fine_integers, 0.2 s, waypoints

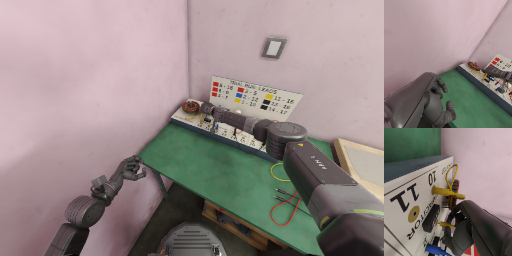R 758 -107 938, 78 -29 -56, 40 91 7, 0, tips 17 35 106, 19 56 108, 7 45 63, -10 43 56, -22 42 51. L 343 197 961, 44 -77 -47, -87 -50 0, 11, tips 18 -28 106, 18 -66 108, 7 -43 74, -10 -40 66, -22 -39 59. Base. Head 0 45. Camera 74 1 1460, 70 0 -71, 0 -100 0
75849,-10674,93773,4829,21111,-1590,33,1668,3498,10626,1933,5592,10840,672,4470,6313,-987,4339,5595,-2155,4169,5064,34338,19709,96130,20092,-11624,12134,1126,1751,-2845,10628,1755,-6610,10806,651,-4333,7393,-991,-3987,6617,-2154,-3936,5942,0,0,0,-8,7844

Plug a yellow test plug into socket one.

75851,-10710,93222,4809,21103,-1617,0,1968,5498,9426,2233,3692,9540,672,4396,6372,-987,4239,5695,-2155,4169,5164,34369,19723,96119,20094,-11624,12128,1108,1753,-2838,10629,1791,-6649,10779,650,-4335,7403,-994,-3980,6616,-2148,-3870,5934,-15,-8,-1,-19,7838
